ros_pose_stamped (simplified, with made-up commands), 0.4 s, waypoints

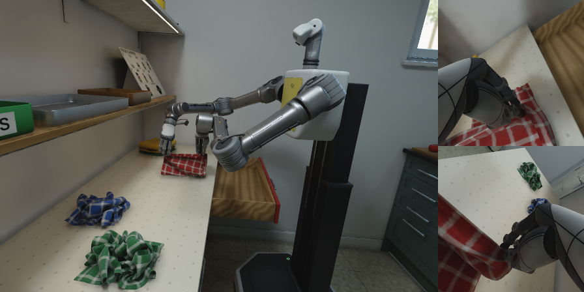R 687 -190 925, 20 -1 -98, -1 100 -1, 0, tips 19 50 132, 28 60 136, 6 59 135, -12 54 132. L 490 -201 925, 1 -8 -100, -10 99 -8, 0, tips 18 -46 133, 23 -59 135, 5 -58 135, -11 -53 131. Base. Camera 514 1059 1313, -8 -96 -26, -100 7 7
right_pose: {position: {x: 0.6865, y: -0.1904, z: 0.9254}, orientation: {x: -0.007, y: 0.995, z: -0.006, w: 0.103}}
right_gripper: {position: 0.0000}
right_thumb: {thumb_x: 0.0187, thumb_y: 0.0500, thumb_z: 0.1318}
right_index: {index_x: 0.0283, index_y: 0.0603, index_z: 0.1358}
right_middle: {middle_x: 0.0056, middle_y: 0.0592, middle_z: 0.1352}
right_ring: {ring_x: -0.0115, ring_y: 0.0537, ring_z: 0.1316}
left_pose: {position: {x: 0.4901, y: -0.2007, z: 0.9254}, orientation: {x: -0.050, y: 0.998, z: -0.039, w: 0.002}}
left_gripper: {position: 0.0000}
left_thumb: {thumb_x: 0.0180, thumb_y: -0.0463, thumb_z: 0.1327}
left_index: {index_x: 0.0234, index_y: -0.0591, index_z: 0.1353}
left_middle: {middle_x: 0.0055, middle_y: -0.0581, middle_z: 0.1348}
left_ring: {ring_x: -0.0114, ring_y: -0.0531, ring_z: 0.1313}
base: {forward: 0.0000, left: 0.0000, turn_left: 0.000}

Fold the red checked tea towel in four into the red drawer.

right_pose: {position: {x: 0.6891, y: -0.2317, z: 0.8906}, orientation: {x: -0.008, y: 0.996, z: -0.006, w: 0.090}}
right_thumb: {thumb_x: 0.0216, thumb_y: 0.0800, thumb_z: 0.1148}
right_index: {index_x: 0.0204, index_y: 0.0376, index_z: 0.1249}
right_middle: {middle_x: 0.0055, middle_y: 0.0473, middle_z: 0.1293}
right_ring: {ring_x: -0.0116, ring_y: 0.0541, ring_z: 0.1316}
left_pose: {position: {x: 0.4917, y: -0.2404, z: 0.8905}, orientation: {x: -0.051, y: 0.998, z: -0.041, w: 0.004}}
left_thumb: {thumb_x: 0.0215, thumb_y: -0.0787, thumb_z: 0.1141}
left_index: {index_x: 0.0210, index_y: -0.0379, index_z: 0.1250}
left_middle: {middle_x: 0.0055, middle_y: -0.0469, middle_z: 0.1291}
left_ring: {ring_x: -0.0114, ring_y: -0.0528, ring_z: 0.1312}
base: {forward: 0.0002, left: 0.0001, turn_left: 0.000}
